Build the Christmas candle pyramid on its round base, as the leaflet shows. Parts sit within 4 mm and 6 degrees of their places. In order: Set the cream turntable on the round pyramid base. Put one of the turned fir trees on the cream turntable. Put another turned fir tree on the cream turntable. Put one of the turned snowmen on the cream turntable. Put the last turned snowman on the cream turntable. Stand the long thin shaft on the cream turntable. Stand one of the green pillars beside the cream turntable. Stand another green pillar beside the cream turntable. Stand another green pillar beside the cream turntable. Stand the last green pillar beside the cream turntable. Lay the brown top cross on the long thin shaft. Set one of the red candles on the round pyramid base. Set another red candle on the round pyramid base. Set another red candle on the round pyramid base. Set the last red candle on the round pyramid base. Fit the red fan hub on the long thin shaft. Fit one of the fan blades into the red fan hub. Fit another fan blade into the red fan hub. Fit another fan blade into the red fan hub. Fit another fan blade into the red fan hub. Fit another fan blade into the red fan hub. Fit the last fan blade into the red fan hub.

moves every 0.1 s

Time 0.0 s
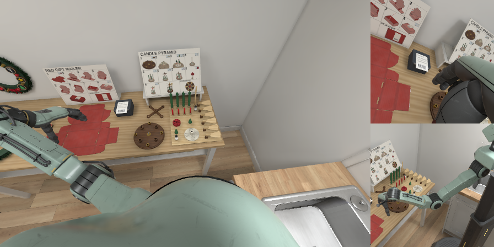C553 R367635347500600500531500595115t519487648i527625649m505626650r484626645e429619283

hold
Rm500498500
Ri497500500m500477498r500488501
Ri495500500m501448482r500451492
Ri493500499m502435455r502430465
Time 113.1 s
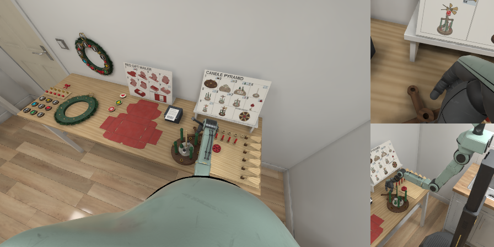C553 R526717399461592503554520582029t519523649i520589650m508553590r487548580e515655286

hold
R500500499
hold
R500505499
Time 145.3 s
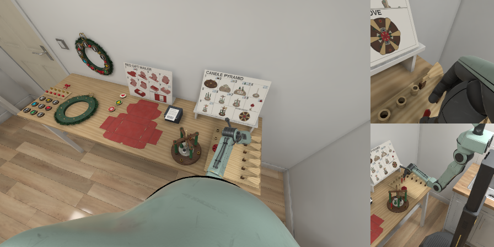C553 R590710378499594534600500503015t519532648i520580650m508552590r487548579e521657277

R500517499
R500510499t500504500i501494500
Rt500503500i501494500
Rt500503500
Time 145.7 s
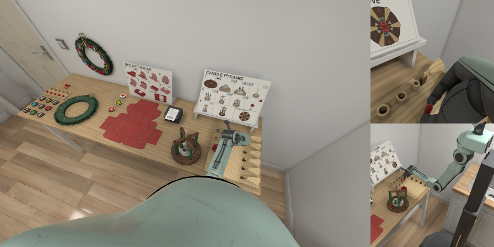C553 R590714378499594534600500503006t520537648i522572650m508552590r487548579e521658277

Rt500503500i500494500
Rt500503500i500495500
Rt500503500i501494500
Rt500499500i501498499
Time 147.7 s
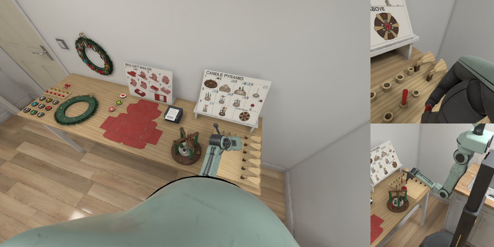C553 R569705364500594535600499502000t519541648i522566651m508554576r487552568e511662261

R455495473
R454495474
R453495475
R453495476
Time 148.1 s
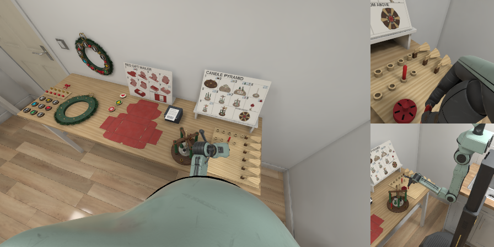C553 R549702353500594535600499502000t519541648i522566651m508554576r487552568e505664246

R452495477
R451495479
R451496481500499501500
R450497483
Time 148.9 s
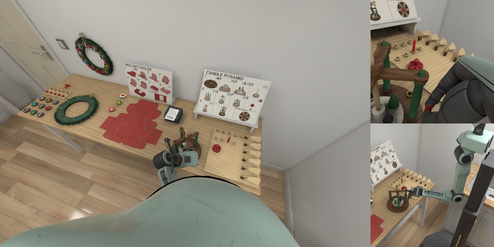C553 R505701341500593536600500502000t520541648i522566651m508554576r487552568e508663237

R464514509500499501500
R477514509
R489509506
hold
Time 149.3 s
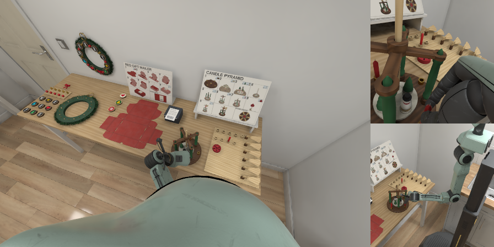C553 R497706344499593536600500503000t520541648i522566651m508554576r487552568e507664243

R500500500
R500500500500500501500
hold
R499501500500500498500
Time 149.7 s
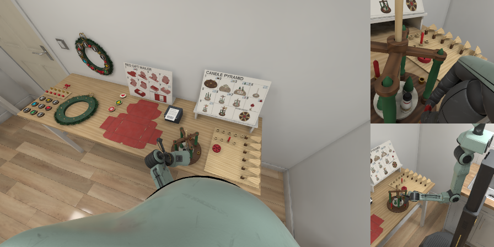C553 R497706344499593536600500503000t520541648i522566651m508554576r487552568e506664243

R498501499500500495500
R499502499
R500503500
R500503500
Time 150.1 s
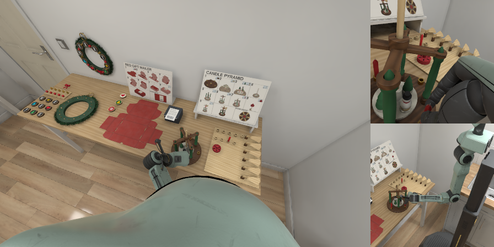C553 R496707344502593536600496503000t520541648i522566651m508554576r487552568e506664244

R500503500
R500504500
R500504500
R500505500
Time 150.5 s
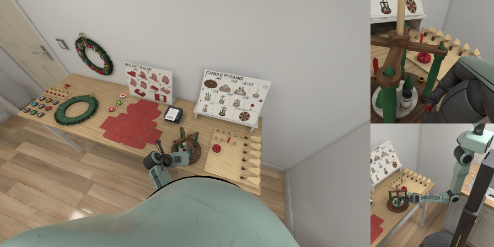C553 R496709344502593536600496503000t521541648i522566651m508554576r487552568e506664244

R500505500
R500505500
R500506500
R500506500
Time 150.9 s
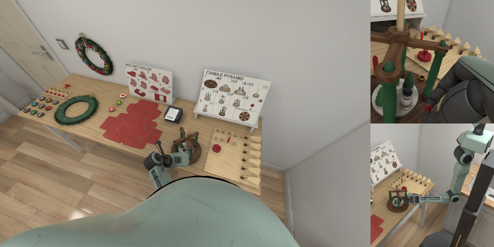C553 R496710344502593536600496503000t521541648i522566651m508554576r487552568e506664244

R500506500
R500505500
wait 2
R500502500t501507498i501492497
Rt499500500i500499500
Rt500499500i500501500
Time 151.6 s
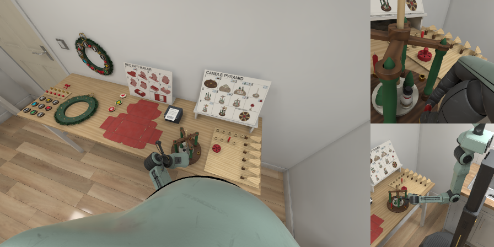C553 R496711344502593536600496503002t521540648i522567651m508554576r487552568e506664244

hold
R500501500t500499500i500501500
Rt500499500
Rt500495500i499505500m500500501r500500501
Rt499491500i498513499m500501504r500498505
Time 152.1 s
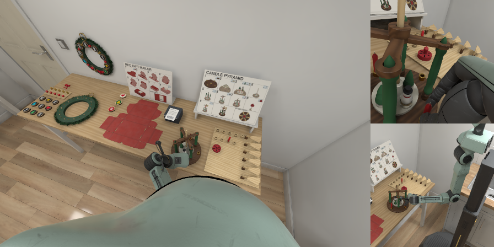C553 R496711344502593536600496503007t521536648i522570651m508554576r487552568e506664244

Rt499493500i498511499m500498508r500497508
R500498500t499497500i499506499m500499505r500497508
R500492500t500501500m500499507r500499506
R500486500t500502500i500499500m500500506r500500504
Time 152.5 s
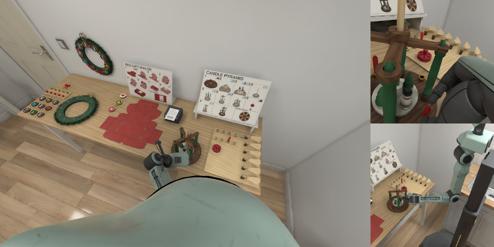C553 R496709344502593536600496503015t520532648i520579650m508553585r487549577e506664244

R500481500t500503500m499500506
R500478500r500500502
R500474500
R501470500499500500500m500500501
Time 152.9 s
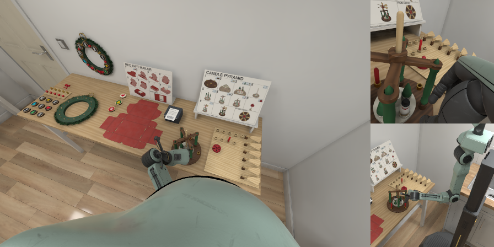C553 R496698344502593536600497503012t520534648i520579650m508553589r487549580e506664244

R504461500
R509454500499499500500t500497500i500502500
R521455501498499500500
R532462503497500500500
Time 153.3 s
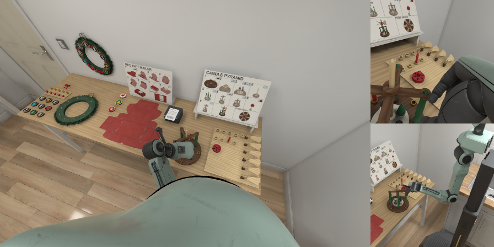C553 R503680344501594534600497504016t520532648i521580650m508553590r487549580e504664248

R542475508497499500500
R549490512
R552502515498499499500
R551509517497499499500
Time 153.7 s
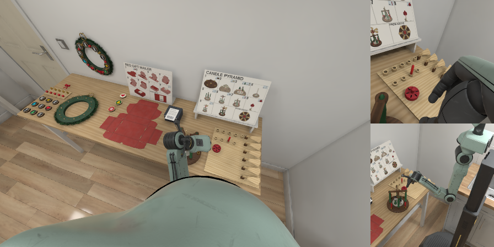C553 R524676349500596529600498507016t520531648i521580650m508553590r487549580e504664251

R549515519
R547519520498500499500
R545521522497499499500
R544522524498499500500
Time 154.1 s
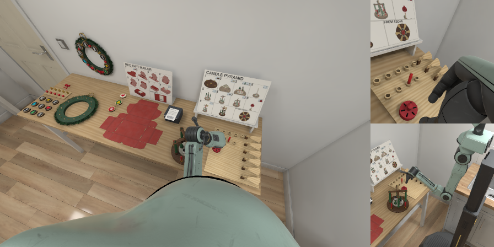C553 R544684358499597525600499508016t520531648i521580650m508553590r487549580e506663257

R542524526498499500500
R541525527498499499500
R540525528498499499500
R539524529498500499500
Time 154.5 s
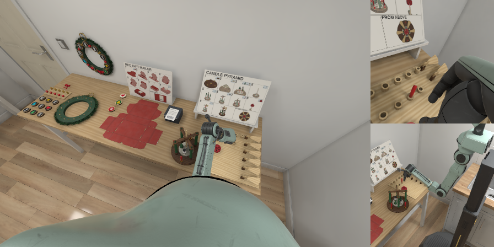C553 R562695370498598521600500510016t520531648i521580650m508553590r487549580e511661268

R538524530498500500500
R537524530498499500500
R532520524498499499500
R525515517
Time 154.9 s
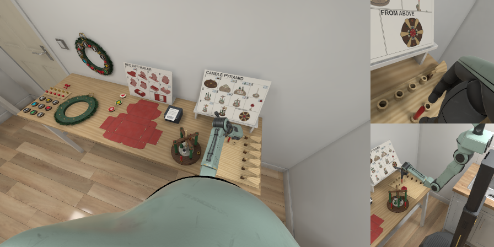C553 R577704381498599517599500511016t520531648i521580650m508553590r487549580e518656282

R514508509
R504503502
hold
R499501500500500500500
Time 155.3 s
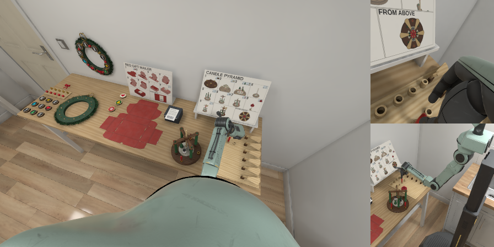C553 R580705382498598517599500511016t520531648i521580650m508553590r487549580e520655285

hold
R500502500
R500509499
R500517498t500501500i500499500
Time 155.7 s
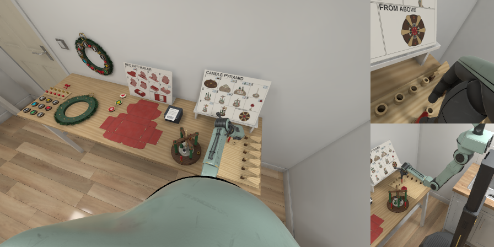C553 R580708382498599517599500511016t520531648i521580650m508553590r487549580e520655285

R500520499t500505500i500496500
R500518500
R500510500500499500500i500495500
Rt499503500i500495500
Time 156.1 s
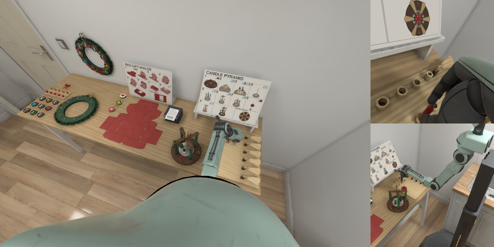C553 R580714382498599517599500512009t520536648i521576650m508553590r487549580e520655284

Rt499503500i500495500
Rt500503500i501495500
Rt500503500i500495500
Rt500504500i500495500
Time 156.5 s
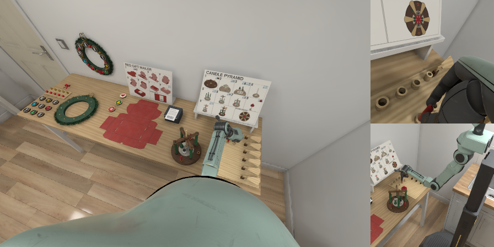C553 R580714382498599517599500512003t519540648i521570650m508553590r487549580e520655284

Ri500495500
Rt500499500i500499500
R500496500t501505499i501494498m500500499r500500499
R500492500t501511496i502489495m500500496r500500496
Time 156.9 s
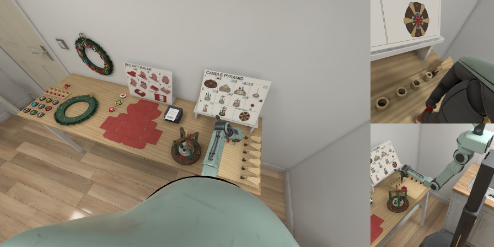C553 R580713382498599517599500512001t519540649i522567650m508553589r487549579e520655284

R500489500t502516495i503486494
R500490500i502487495m500500496r500500496
R500494500i502486495m500500496r500500497
R500498500m500500496r500500497
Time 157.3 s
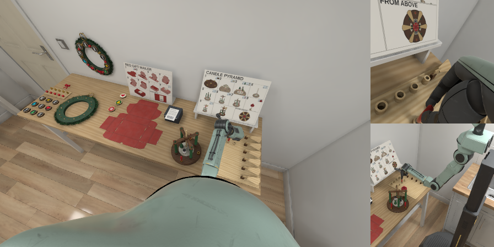C553 R580709382498599517599500512000t520542648i522567650m508553584r487549574e520655284

Rm500500496r500500497
Rm500500496r500501497
R499499498
R496498488500496500500m500500497r500501497
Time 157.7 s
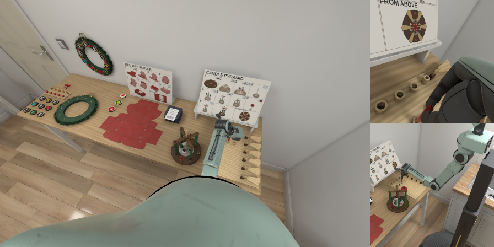C553 R579709381498599517599500513000t520541648i522567650m508553579r487550571e520655284

R492498475500491500500m500500497r500501497
R484497464500486500500
R476496458500482500500m500501498r500501498
R469496459500481500500
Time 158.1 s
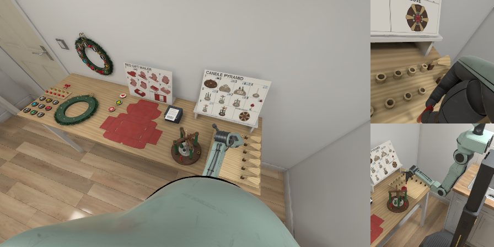C553 R571707365494599516594500535000t520542648i522567650m508554576r487551568e514661266

R464496464500481500500
R458496471500481500500
R454496479500481500500
R450497487500481501500
